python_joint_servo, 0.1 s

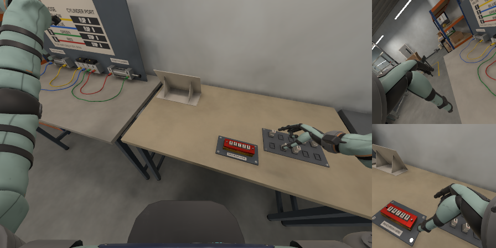R joints 30 121 -61 131 -6 -5 155, 371 -372 1028, 17 54 -82, 95 -30 -1, 51, tips 13 -4 104, 13 82 106, 5 36 62. L joints 77 50 -13 46 31 -116 105, 614 579 1231, 19 29 -94, -6 -95 -31, 81, tips 13 10 103, 18 -89 104, 3 -89 105. Torso joints 304. Base. Head 0 47. Camera 107 0 1428, 64 0 -77, 0 -100 0
right.servo_j([0.521, 2.112, -1.062, 2.287, -0.097, -0.081, 2.714])
right.gripper.move(0.051)
right.move_thumb(0.013, -0.004, 0.104)
right.move_index(0.013, 0.082, 0.106)
right.move_middle(0.005, 0.036, 0.062)
left.servo_j([1.346, 0.871, -0.231, 0.794, 0.537, -2.018, 1.825])
left.gripper.move(0.081)
left.move_thumb(0.013, 0.010, 0.103)
left.move_index(0.018, -0.089, 0.104)
left.move_middle(0.003, -0.089, 0.105)
torso.move(0.304)
base.move(0.000, 0.000, 0.000)
head.move(0.002, 0.812)

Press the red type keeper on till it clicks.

finish()
